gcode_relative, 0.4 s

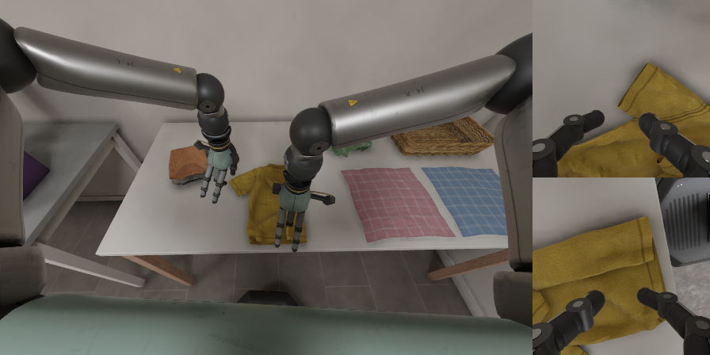R 391 -57 106, 0 0 -100, -99 16 0, 30, tips 0 -25 145, 23 103 129, 0 23 147, -23 101 131. L 520 152 105, 0 1 -100, 90 -43 0, 32, tips 0 26 145, 23 -103 129, 0 -24 146, -23 -102 129. Base. Camera 130 4 612, 61 3 -79, 4 -100 0

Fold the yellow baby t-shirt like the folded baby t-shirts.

T1 G91 G1 X-19.9 Y21.3 Z-2.1 A-0.1 B0.2 C-16.2 S30.0
T2 G91 G1 X35.2 Y-1.8 Z-8.9 A0.1 B0.1 C-15.8 S31.7
